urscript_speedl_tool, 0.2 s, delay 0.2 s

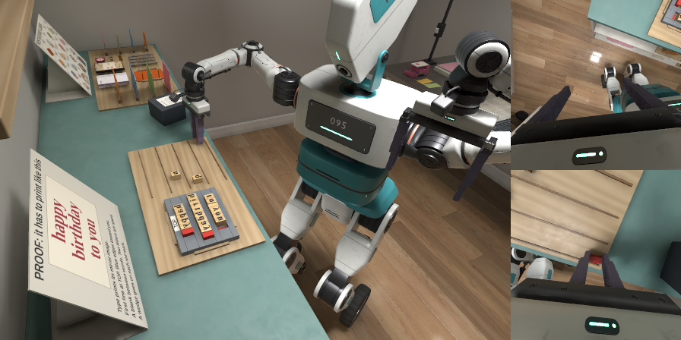R -186 744 1098, 0 100 0, -57 0 82, 29. L 366 444 538, 0 100 0, -77 0 64, 128. Base. Camera 779, 3 63 77, 100 -5 0

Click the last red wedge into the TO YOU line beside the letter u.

speedl(in_tool([0.002, -0.002, -0.059, 0.00, 0.00, 0.00]), a=5) # right
rq_move(253) # right
speedl(in_tool([0.000, 0.000, 0.000, 0.00, 0.00, 0.00]), a=5) # left
rq_move(0) # left
set_base([0.000, 0.000, 0.00])
